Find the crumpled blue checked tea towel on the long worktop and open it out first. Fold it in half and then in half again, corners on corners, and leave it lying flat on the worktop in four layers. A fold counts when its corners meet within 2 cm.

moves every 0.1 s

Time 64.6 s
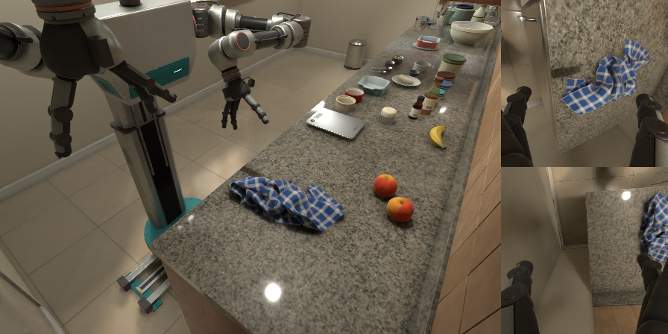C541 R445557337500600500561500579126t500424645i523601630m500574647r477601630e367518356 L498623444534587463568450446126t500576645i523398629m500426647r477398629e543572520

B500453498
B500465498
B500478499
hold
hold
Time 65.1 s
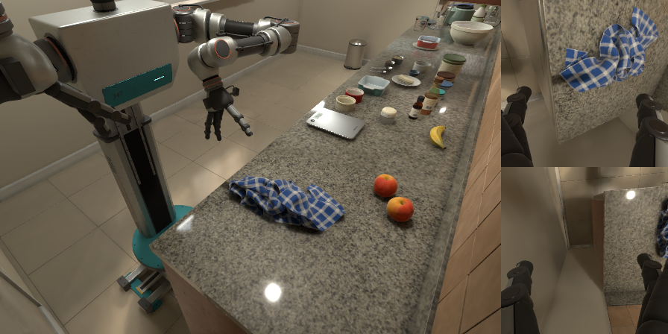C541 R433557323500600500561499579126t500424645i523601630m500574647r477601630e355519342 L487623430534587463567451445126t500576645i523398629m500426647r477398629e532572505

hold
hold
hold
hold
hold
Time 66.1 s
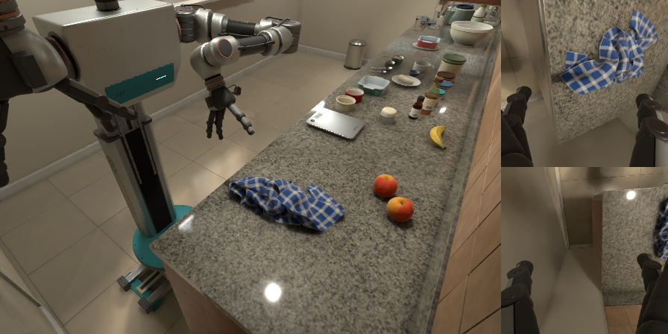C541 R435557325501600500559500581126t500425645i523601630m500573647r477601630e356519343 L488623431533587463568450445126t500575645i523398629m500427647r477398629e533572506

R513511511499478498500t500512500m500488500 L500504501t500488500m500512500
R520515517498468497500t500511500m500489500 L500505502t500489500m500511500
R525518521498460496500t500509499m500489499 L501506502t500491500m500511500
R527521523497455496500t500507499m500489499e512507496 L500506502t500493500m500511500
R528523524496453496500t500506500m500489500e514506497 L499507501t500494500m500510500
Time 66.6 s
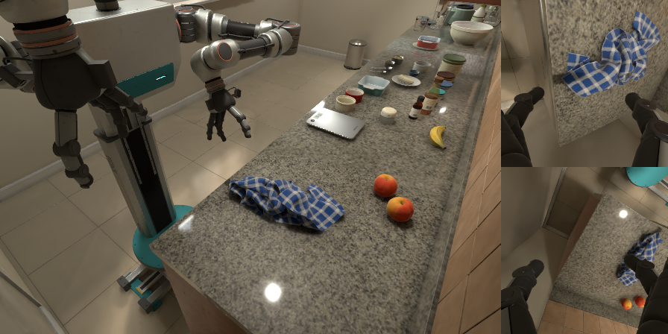C541 R445564333506600499509501600101t500439645i523601630m500557647r477601630e361522341 L488626432533587463568450446102t500562646i523398629m500442647r477398629e533573507

R529523525495453496500t500506500m500488500 L499507501500499500500t500494499m500504499
R529522525495453496500t500507500m500487500 L500506501t500493499m500503500
R529522525494452496500t500508500m500488500 L500506502t500501500m500506500
R528522524493452496500t500509500m500488500 L500507502t500489501i500501502m500525498r500502502
R528522524492453496500t500509500m500488500e520507499 L500507502t500499500i500499500m500501500r500500501
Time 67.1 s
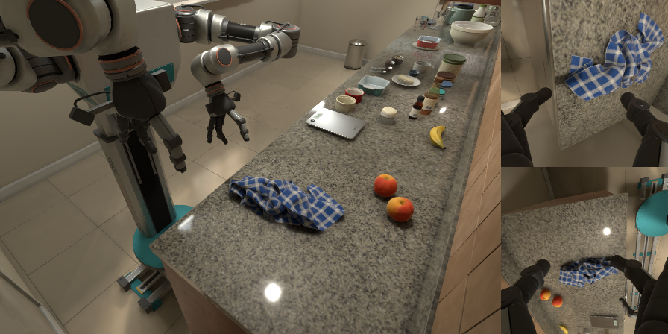C541 R462578347515599497422514561073t500448645i523601630m500539647r477601630e371527338 L488630433534587463568450446082t500555646i523398629m500455647r477398629e533576507

R528522525491454496500t500509500m500489500e522506501 L499507502t500493500i500501501m500504500
R528523525490454497500t500509500m500495500e524508501 L499507502t500500499i500501500m500487500
R529523524489453497500t500509500m500496500e525510501 L500506501m500492500
R529522524488453497500t500510500e525510502 L500506501i500498498
R528523524487454497500t500511500e526511503 L500507502500499500500i500498498
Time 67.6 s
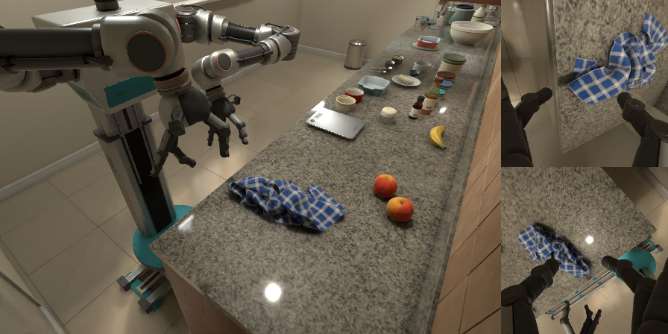C541 R477589359523597495404522484053t500459645i523601630m500529647r477601630e385532339 L487633434534587463568450446081t500551645i523402633m500452647r477398629e532578508

R527523524487454497500t500501500m500498500r500501499e525511504 L500508502
R525524523486455498500t500508498i500499500m500486496r500499500 L499509502
R524525521485455498500t500503500i500501499m500501500r500501499 L499510502i500498498
R522527519484455497500t500505500m500502501 L499512502
R520529518483455497500t500503500i500503498m500507502r500503498 L498513502
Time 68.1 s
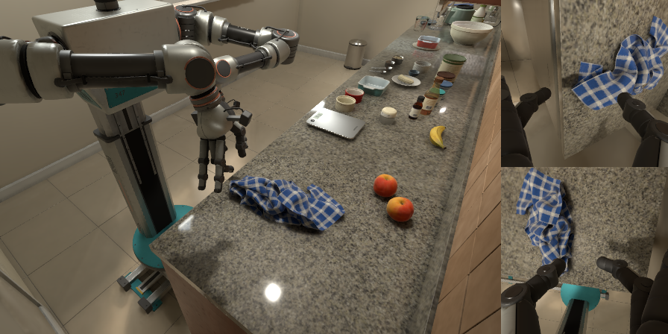C541 R491602372532595493453509412038t500467645i523599632m500523645r477599632e399539342 L487638435534587463569450447083t500551645i523403634m500451647r477398630e532581508

R519530517482456497500t500503500i500504496r500504496e519511506 L497514502i500497497
R519530517481457498500i500502498r500503498e519510507 L497514502
R519530517480457498500e521511509 L498514502
R519530517479457498500 L498514502i500495496
R519530517478457498500 L498514502
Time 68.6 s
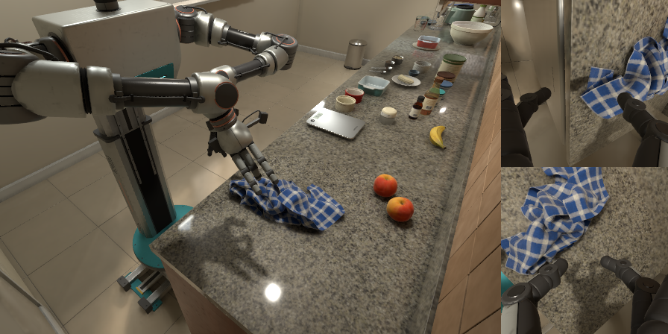C541 R504620382543590491540472413040t500470645i523602629m500528647r477602629e410545346 L486646436534587463569450447083t500551645i523405635m500451647r477398630e531586508

R519530516477459499500 L497514502i500496496
R517526514479463499500 L497513502i500496496
R514522513482469499500 L498511502i500496496e499504500
R510516509487478499500 L499507501i500493494e500501500
R506510506491486499500 L499504500
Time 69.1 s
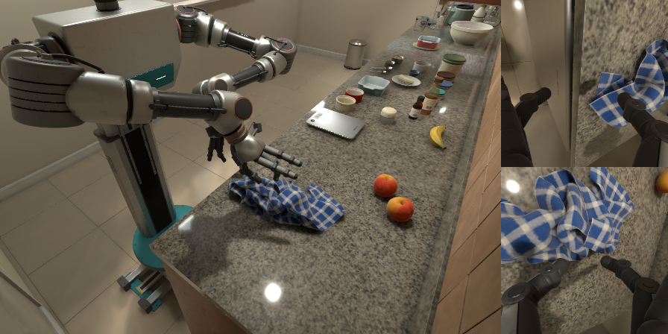C541 R512633389551585489579449467040t500470645i523602629m500528647r477602630e420550352 L485653437534586463569450447083t500551645i523401633m500451647r477398630e530590508

L499502500i500496496
R500501500499498500500
hold
R500500500
Rt500503500m500497500 L500501500
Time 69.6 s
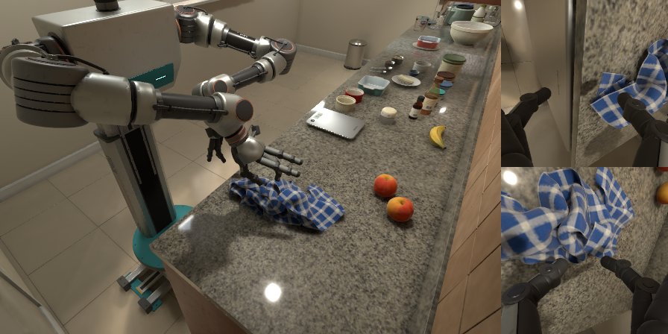C541 R513635390552585489581447474040t500470645i523602629m500528647r477602630e421551353 L485653437534587463569450447083t500551645i523398629m500451647r477398630e530590508

R502501500t500504499m500494498 L501502499
R504504499t500514496i500496504m500479493r500498501 L503503496
R507508497t500501500i500501500m500498500r500501499 L506506493499500500500
R510511496t500510498i500497502m500487497r500499500 L509509490499500499500
R513513496t500496502i500502498m500509504r500503498 L511511488499500499500
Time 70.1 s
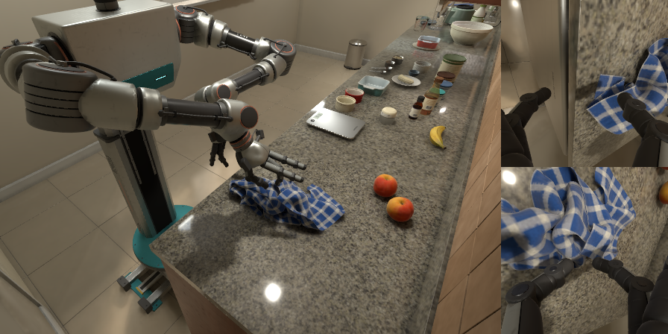C541 R516638389552585489581447474019t500478643i523600632m500515644r477598633e423553354 L488656433535586463568449447083t500551645i523398629m500450647r477398630e530591508

R514515495m500507502r500504496 L511512486499500499500
R512516496i500503498r500504496 L509513488499499499500
R509515496i500504496 L507513490
R507514497i500503497 L504513493499500500500e498504498
R505512498i500502498 L502512495
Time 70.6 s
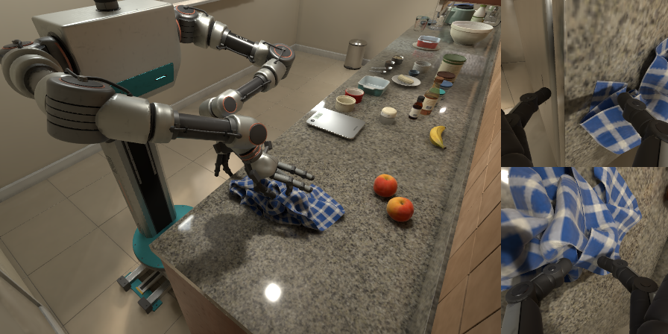C541 R522646387552585489581447474032t500475645i523602629m500524646r477602629e427560356 L491663427536585462568448448083t500551645i523398629m500450647r477398630e529594507

R505510499 L501512497
R506507498 L500511498
R507503498 L499509499
R506501498 L499507499
R504501499 L500505499
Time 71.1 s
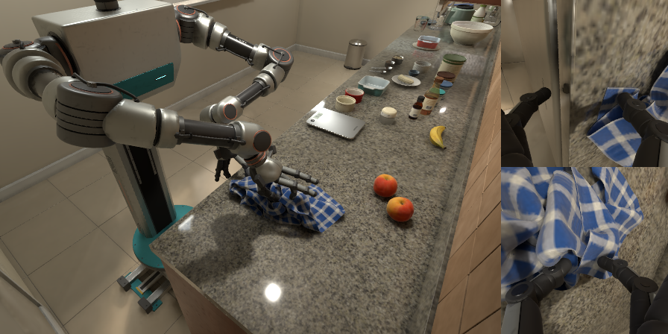C541 R525649386552585489581447474032t500474645i523603629m500524646r477602629e428564358 L491668427536585461568448448083t500552645i523398629m500450647r477398630e527597506

R503500499 L500503500
hold
L500502500500500500500
hold
hold
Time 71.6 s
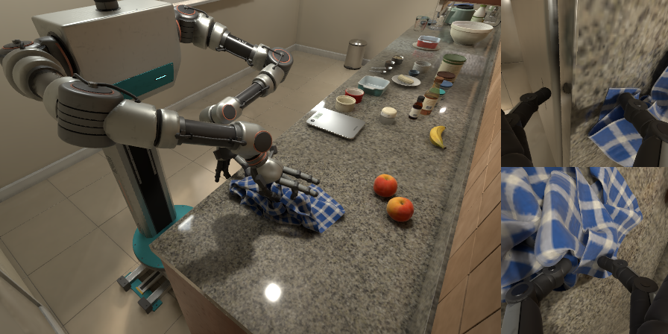C541 R526649386552585489581447474032t500474645i523603629m500524646r477602629e429564358 L491669427536584461568447449085t500553645i523398629m500450647r477398630e527598506

R501500499t500503500m500497500 L499501501t500495500m500503500
R502501499t500505500m500495500 L497501502t500493500m500505500
R503501499 L495500504
R502500498t500505500m500495500 L493499506t500499500m500505500
R502500498t500505500m500495500 L492499506m500505500
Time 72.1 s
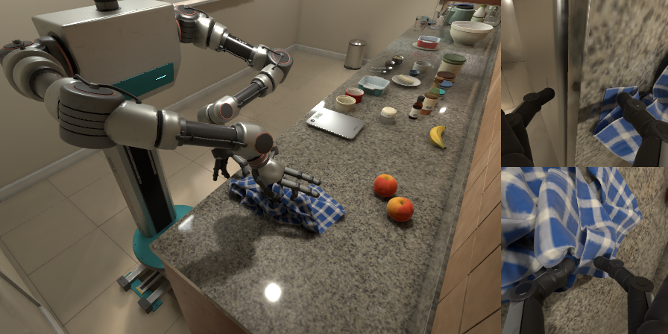C541 R527649385552585489581447474023t500479645i523603629m500519646r477602629e429564358 L489668428536585461568447449078t500551645i523398629m500455647r477398630e527598506

R502500498t500505500m500495500 L492499506m500505500
R502500498t500505500m500495500 L492499506m500505500
R502500499t500505500m500495500 L492498506m500505500e500499498
Rt500505500m500495500 L493498505m500505500e500498497
Rt500505500m500495500 L493498505m500505500
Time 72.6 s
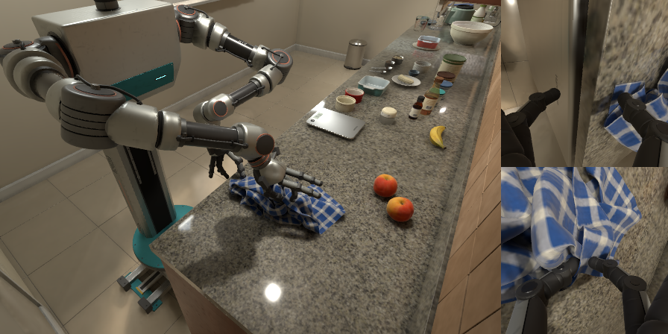C541 R527649384552585489581447474008t500486645i523603629m500512647r477602629e429565359 L485668431536585461568447449071t500552645i523398629m500463647r477398630e527599506

R500500499t500505500m500495500 L492499506m500505500
Rt500505500m500495500 L492499506m500505500
R500500500t500505500m500495500 L493498506m500505500
Rt500505500m500495500 L493498505m500505500
Rt500506500m500494500 Lm500505500
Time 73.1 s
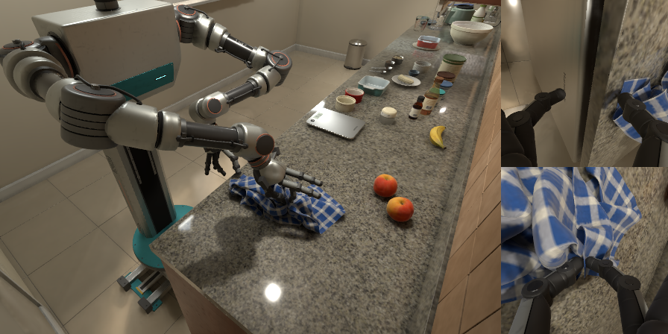C541 R527649384552585489581447474000t500490646i523603629m500508648r477602629e429565359 L481667434536585461568448449065t500552645i523398629m500469647r477398630e526600505

Rt500507499m500493499 L500499500m500505500
Rt500508497i500499501m500488495 L502498499m500505500
Rt500522488i500495504m500469481r500497503 L502498498m500505500
Rt500532479i500494505m500454465r500495505 L502498498m500505500
Rt500536475i500494505m500450458r500494505 L502498498m500505500
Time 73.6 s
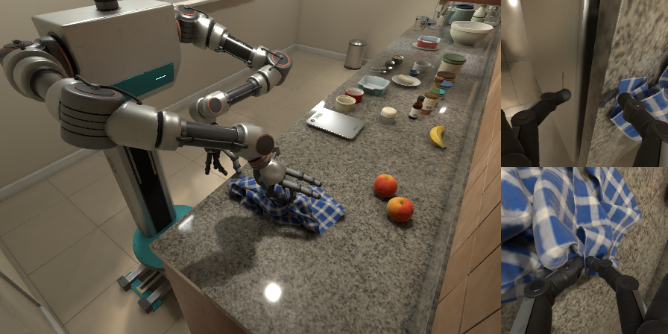C541 R527649384552585489581447474000t500491646i523598632m500508648r477600632e429565359 L482666434536585461568448449058t500552645i523398629m500476647r477398630e526600505

Ri500494505r500494505 L503498499m500505500
Ri500494505r500494505 L503498499m500505500
Ri500493505r500493505 L502499498m500505500
Ri500493504 L502499498m500505500
Ri500493504r500495504 L502498498m500505500
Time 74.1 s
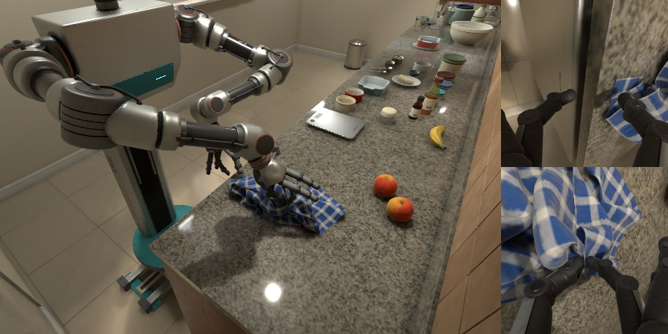C541 R527649384552585489581447474000t500491646i523589640m500508648r477590639e429565359 L483665433536585461568448449051t500552645i523398629m500483647r477398630e527599506

Ri500493504r500494503 L502497499m500505500
Ri500493504r500495503 L502497499m500506500
Ri500493504 L502498499m500506500
Rr500495502 L502498498m500506500
Ri500497501r500496502 L502497498m500506500
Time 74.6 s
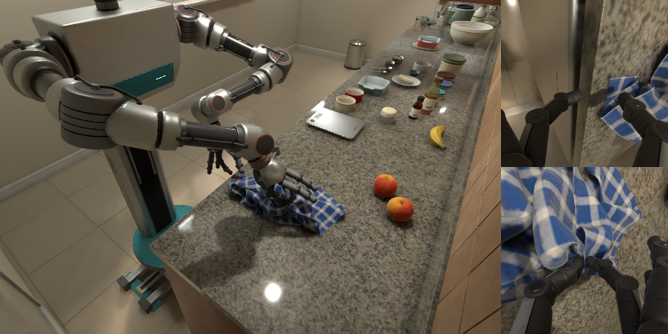C541 R527649384552585489581447474000t500491646i523580644m500508648r477583643e429565359 L484663432536585461568448449043t500552645i523398629m500491647r477398630e527598506

Lm500506499
Ri500498500r500496502 L501498499t500487500i500502502m500512494r500501501
Lt500495501i500500501m500503500r500500499
Ri500499501 Lt500493500m500500501
Lt500495500
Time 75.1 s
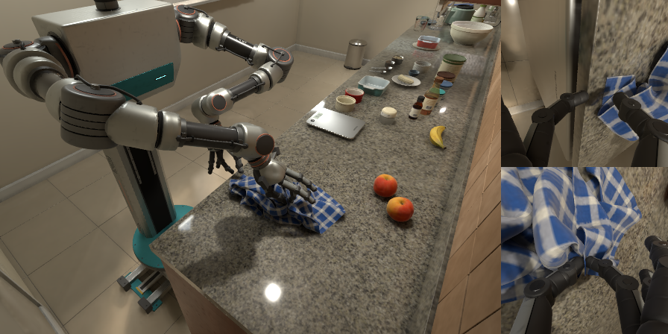C541 R527649384552585489581447474000t500491646i523578645m500508648r477579645e429565359 L484663432536585461568448449030t500545645i523397629m500498646r477400631e527597506

Rr500499500
Lt500495500i500499499
Lt500495500
Lt500495500
Lt500495500
Lt500495500
Lt500495500
Lt500495500
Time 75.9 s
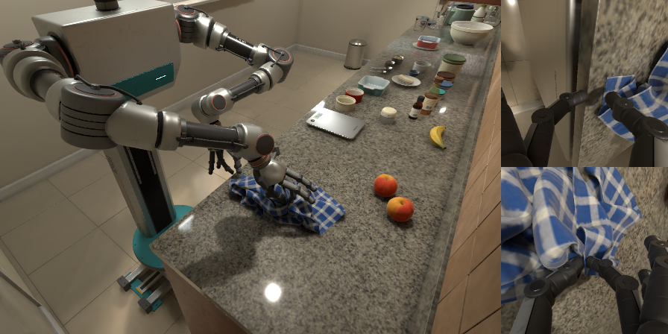C541 R527649384552585489581447474000t500491646i523578645m500508648r477578645e429565359 L484663432536585461568448449021t500535645i523399631m500496647r477402633e527597506

Lt500495500
Lt500495500
Lt500495500
Lt500495500
Lt500495500
Lt500495500
Lt500495500
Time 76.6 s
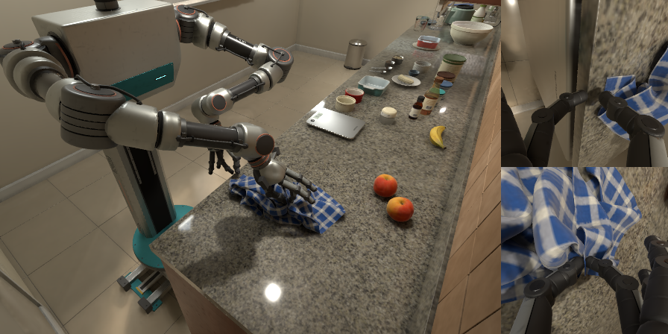C541 R527649384552585489581447474000t500491646i523578645m500508648r477578645e429565359 L484663432536585461568448449013t500527645i523399631m500496647r477402633e527597506

Lt500495500
Lt500495500
Lt500495500
Lt500495500
Lt500495500
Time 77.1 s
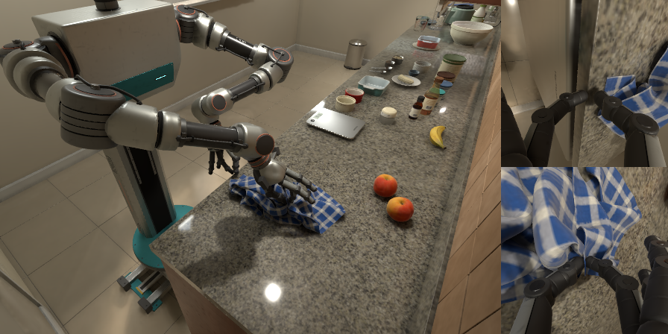C541 R527649384552585489581447474000t500491646i523578645m500508648r477578645e429565359 L484663432536585461568448449006t500520645i523399631m500496647r477402633e527597506

Lt500494500i500498498m500491500r500496496
Lt500501500m500485500
Lt500508500m500481500
L501500500t500515500i500497497m500480500
Lt500519500m500480500r500496496
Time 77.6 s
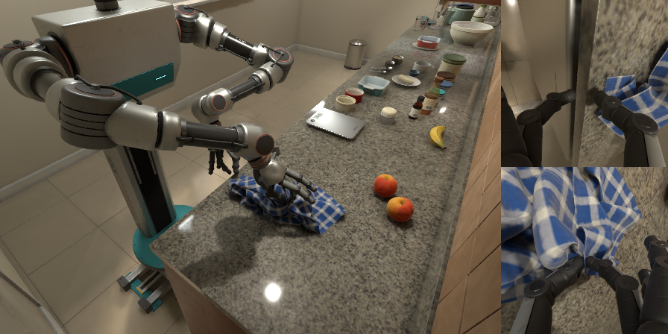C541 R527649384552585489581447474000t500491646i523578645m500508648r477578645e429565359 L484663432536585461568448449025t500522645i523400631m500479647r477402633e527597506

Lt500520500m500480500
Lt500518500m500482500
Lm500488500
Lr500496496
hold
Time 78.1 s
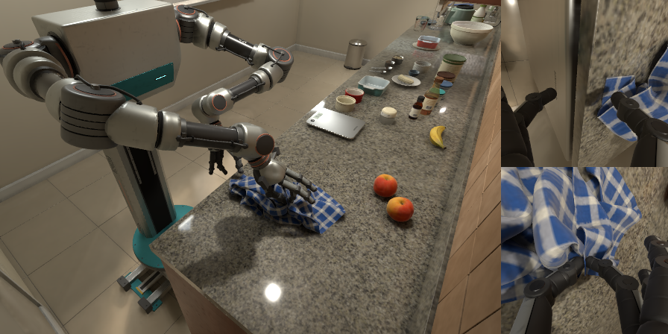C541 R527649384552585489581447474000t500491646i523578645m500508648r477578645e429565359 L485663432536585461568448449070t500544645i523400631m500457647r477402634e527597506

hold
L500499499
L501498499
L502498499r500496496
L503498498
L503498498
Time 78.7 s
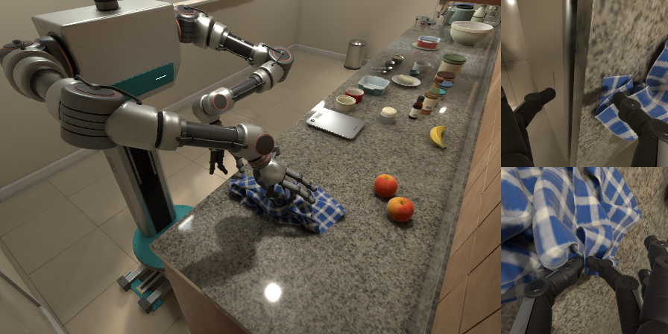C541 R527649384552585489581447474000t500491646i523578645m500508648r477578645e429565359 L485662431536585461568448449071t500545645i523400631m500456647r477403634e528596506

L503498498
L503497498r500496497
L503497498
L503498498
L503498498r500496496
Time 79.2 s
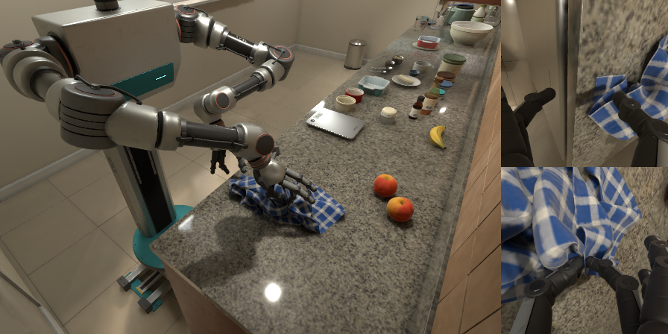C541 R527649384552585489581447474000t500491646i523578645m500508648r477578645e429565359 L487661430536585461568448449071t500545645i523400631m500456647r477401632e528595506

L503498498
L503498498r500496497e501495498
L502497498
L502497498
L503498498
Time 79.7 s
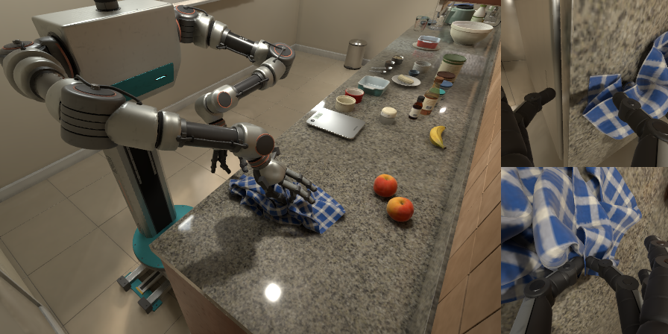C541 R527649384552585489581447474000t500491646i523578645m500508648r477578645e429565359 L488659429536585461568448449071t500545645i523400631m500456647r477398629e529593506

L503498498
L503499498
L502501498
L502505499
L501509499
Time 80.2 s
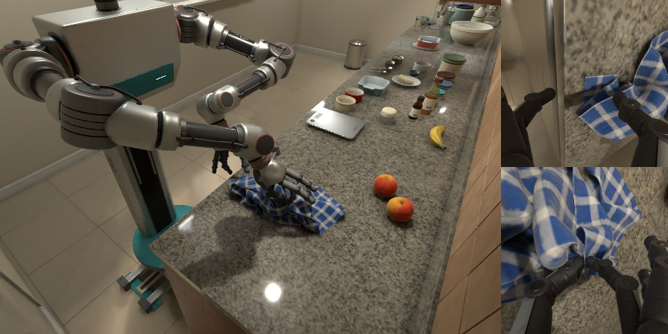C541 R527649384552585489581447474000t500491646i523578645m500508648r477578645e429565358 L490660428536585461568448449071t500545645i523400631m500456647r477397629e529593506

L501513499
L500515499
L499514500
L498512502
L496509504
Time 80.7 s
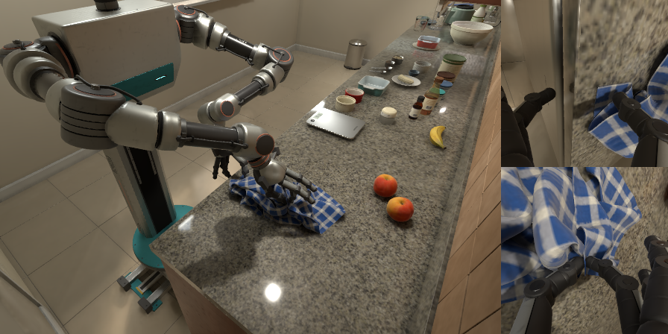C541 R528649384552585489581447474000t500491646i523578645m500508648r477578645e429565358 L490667428536585461568448449071t500545645i523400631m500456647r477397629e527598507

L493506505
L491503506
L490502508e499501498
L489501508
L489501508t500496500
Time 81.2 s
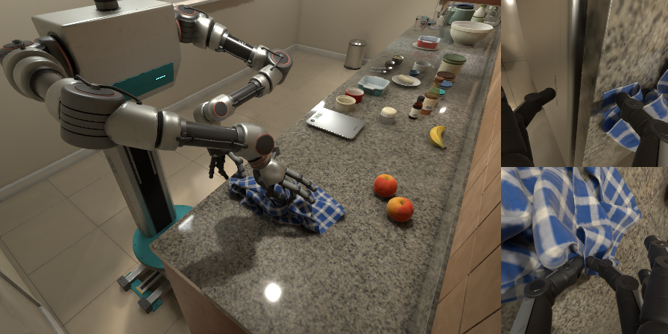C541 R527649384552585489581447474000t500491646i523578645m500508648r477578645e429565359 L485668431536584461568447449075t500548645i523400631m500456647r477397629e527599506

L489501509
L489501509t500495500
L490501508
L491501506t500494499
L493501505
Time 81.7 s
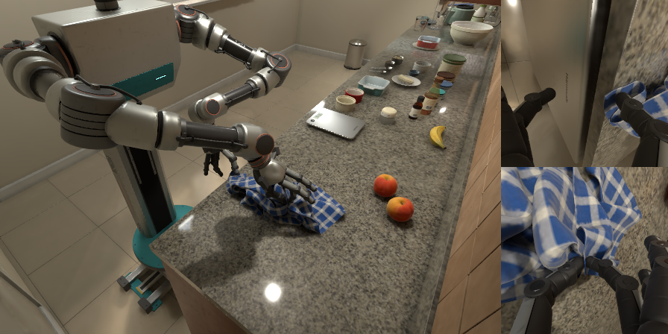C541 R527649384552585489581447474000t500491646i523578645m500508648r477578645e429565359 L480668435536584461568447449074t500548645i523400631m500456647r477397629e525602505

L495501503t500494499
L498501502t500494500
hold
hold
L500500500t500496501i500498498m500502500
L501498499t500498501m500505500
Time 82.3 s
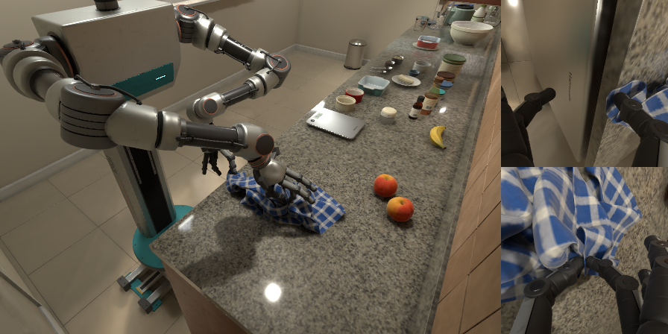C541 R527649384552585489581447474000t500491646i523578645m500508648r477578645e429565359 L478668436536585461568447449072t500546644i523400631m500456647r477397629e525602505

L501498498t500499501
L501498497m500505500
L501498496t500501500m500505500
L501498496m500505500
L501498497m500505500
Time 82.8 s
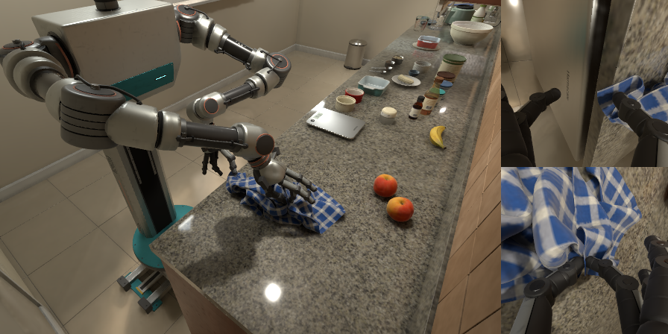C541 R527649384552585489581447474000t500491646i523578645m500508648r477578645e429565359 L479667435536585461568448449064t500545645i523400632m500463647r477397629e525602504

L501498497m500505500
L501498497m500505500
L502499498m500505500
L502499499m500505500
L502498499m500505500
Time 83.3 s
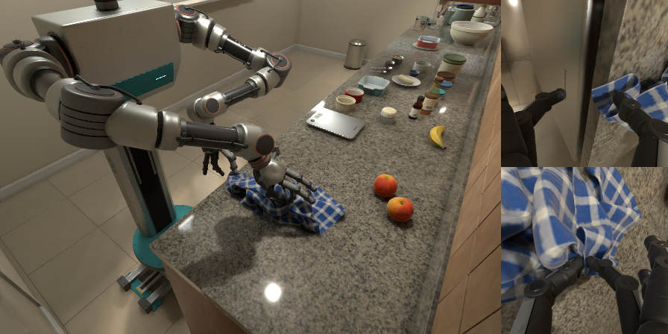C541 R527649384552585489581447474000t500491646i523578645m500508648r477578645e429565359 L480666433536585461568448449058t500545645i523400632m500470647r477397629e525601504

L502498498m500505500
L502498498m500505500
L502498498m500505500
L503499499m500505500
L503499499m500505500e502495499
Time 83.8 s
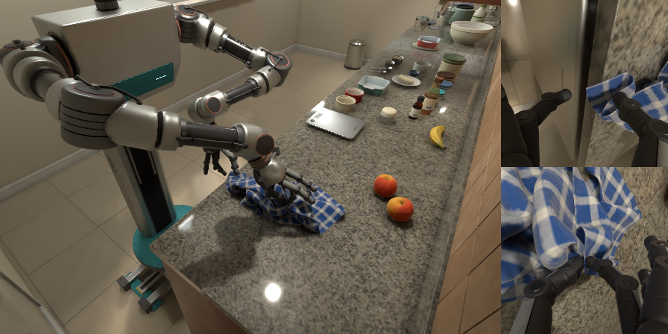C541 R527649384552585489581447474000t500491646i523578645m500508648r477578645e429565359 L481665433536585461568448449051t500545645i523400632m500476647r477397629e526600504

L502498498m500505500
L502498498m500505500
L502498498m500505500
L502498499m500505500
L502498499m500505500
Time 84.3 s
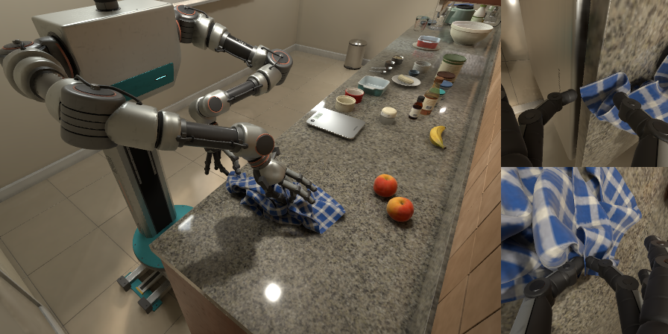C541 R527649384552585489581447474000t500491646i523578645m500508648r477578645e429565358 L482664432536585461568448449044t500545645i523400632m500484647r477397629e526598504

L502498499m500505500
L502498498m500505500
L502498498m500506500
L502498498m500506500
L502498499m500506500
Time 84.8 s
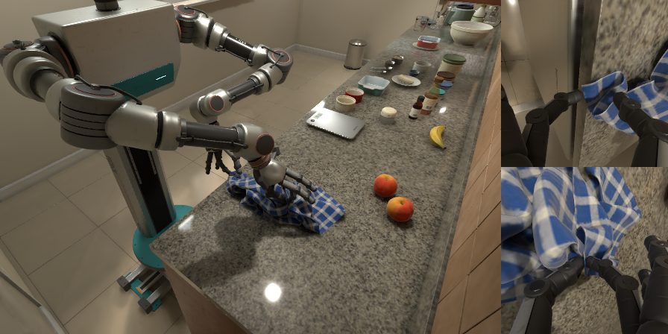C541 R527649384552585489581447474000t500491646i523578645m500508648r477578645e429565358 L483663431536585461568448449036t500545645i523400632m500491647r477397629e527598504

Lm500506500
Lm500506500
Lt500499500m500502499
Lt500489499i500498499m500513493r500503503
Lt500498500i500497497m500503500r500501500
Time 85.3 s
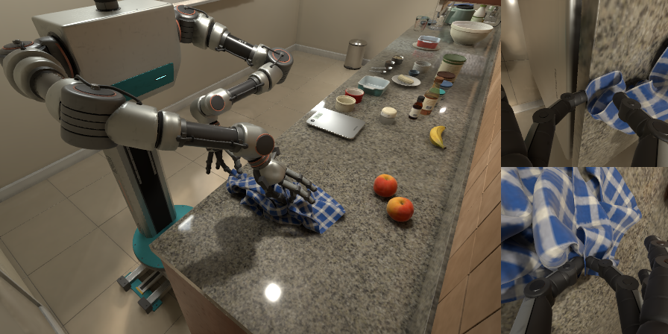C541 R527649384552585489581447474000t500491646i523578645m500508648r477578645e429565358 L483663431536585461568448449027t500544645i523400632m500499646r477397629e527597504

Lt500495500m500501501
Lt500495500
Lt500495500
Lt500495500
Lt500495500
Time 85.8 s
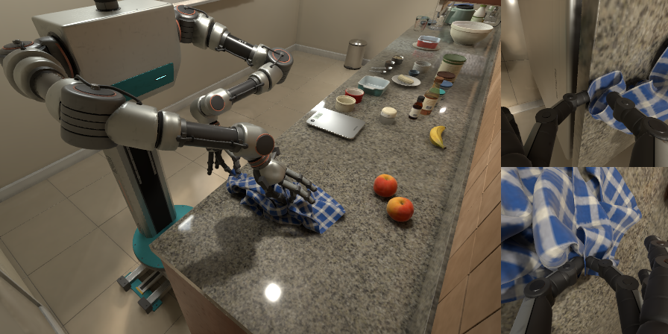C541 R527649384552585489581447474000t500491646i523578645m500508648r477578645e429565359 L483663431536585461568448449019t500537645i523397629m500500646r477402633e527597504

Lt500495500
Lt500495500
Lt500495500
Lt500495500
Lt500495500
Lt500495500
Lt500495500
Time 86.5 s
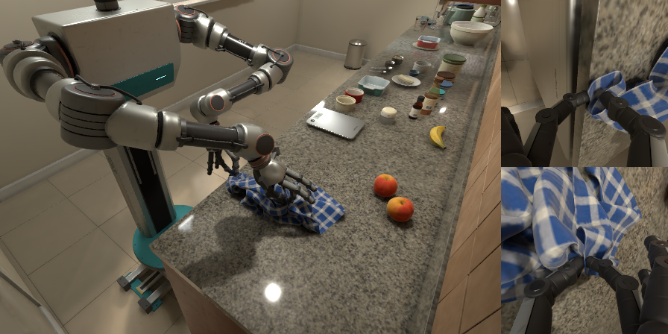C541 R527649384552585489581447474000t500491646i523578645m500508648r477578645e429565359 L483663431536585461568448449010t500528645i523397629m500500646r477402633e527597504

Lt500495500
Lt500495500
Lt500495500
Lt500495500
Lt500495500
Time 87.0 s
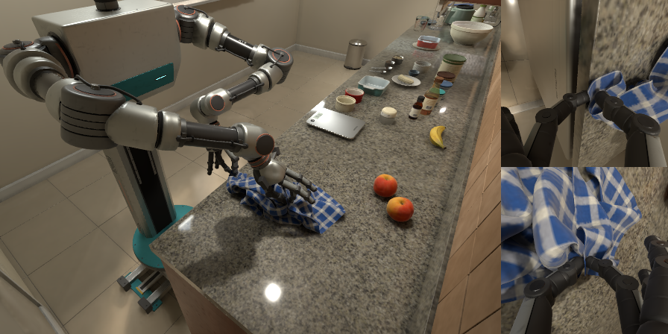C541 R527649384552585489581447474000t500491646i523578645m500508648r477578645e429565359 L483663431536585461568448449004t500521645i523397629m500500646r477402633e527597504

Lt500495500
Lt500495500
Lt500495500
Lt500494500
Lt500494500
Lt500493499
Lt500492499
R500499500 L500499500t500492499
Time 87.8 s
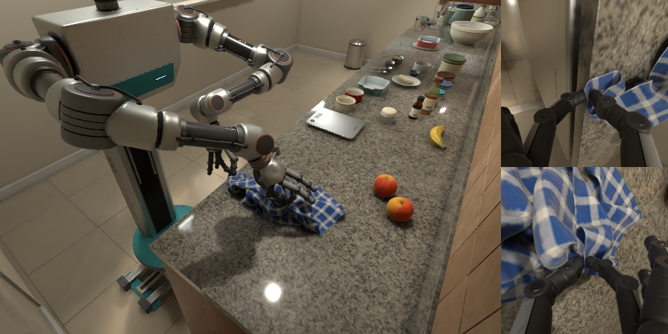C541 R527649384552585489581447474000t500491646i523578645m500508648r477578645e429565359 L483663431536585461568448449000t500514646i523397629m500497648r477402633e527597504

R500497500 L501497500t500486494i500503502m500520489r500497497
R500494499 L501494501t500474485i500505505m500537473r500499500
R499489499500501500500 L501489503500501500500t500466477i500506505m500548458r500503502
R496485498501502499500 L504484505501503499500i500506505m500546459r500505504
R493482496502503499500e492485493 L508480507502506498500i500507506r500506505
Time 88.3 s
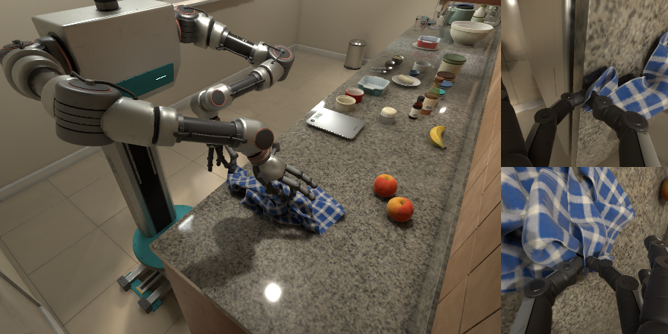C541 R527645384552585489580447473000t500491646i523578645m500508648r477578645e428562357 L484658432536585461566447447000t500508644i523404635m500498647r477404635e528594505

R490480494504505499500 L512477509504510496500t500471480i500506504r500507505
R487478492506507498500 L515475510505514495500i500503502
R486478491506507497500 L516475510505516495500t500471481
R486481491506507498500 L516478510505515494500i500505503r500504502e508470521
R489485493505506498500 L513482509504513495500r500504502e506474519
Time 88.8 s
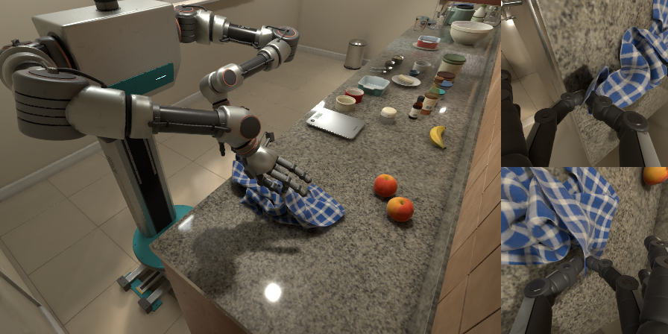C541 R520633380554583490574447458000t500491646i523578645m500508648r477578645e419554350 L492645437534585459546447429000t500508644i523411640m500498647r477412640e533579515

R492490495503504499500 L509488505503509497500r500504502e504483514
R496494498502502500500 L505493503502505498500i500503502r500505502e502492508
Li500503501r500505502e501496502
R500500500 L501500500500500500500i500502501r500505502
Lr500504502
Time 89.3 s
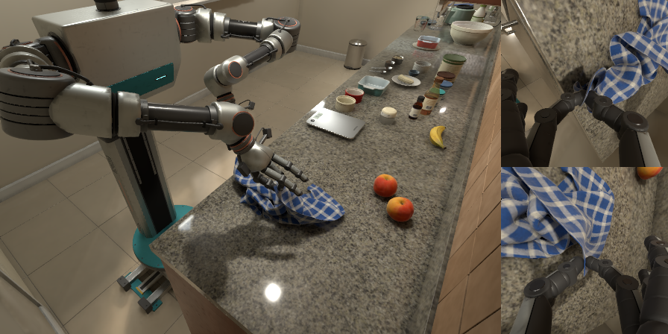C541 R518630378555583491572448454000t500491646i523578645m500508648r477578645e416553348 L494641439533585458537448423000t500508644i523417643m500498647r477419644e534574519

Li500503501
Li500503501
hold
Li500503501
R498498500 L501498501500502499500
R494494499501501499500 L503493504501505498500
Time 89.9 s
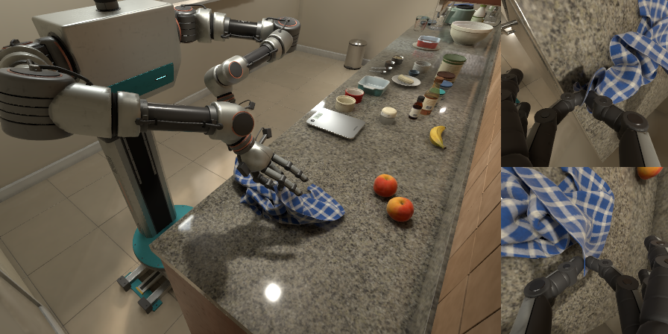C541 R517630378555583491572448454000t500491646i523578645m500508648r477578645e416553348 L495641439532585458536448423000t500508644i523421645m500498647r477422645e534574520

R486487497502502498500 L506484508502510496500
R477478495504503498500 L509474512503517493500
R469469493506504498500 L512465517504524489500
R463464492507505497500 L515458521505528487500e494463550
R460460492508506497500 L517454522506530486500e489466557
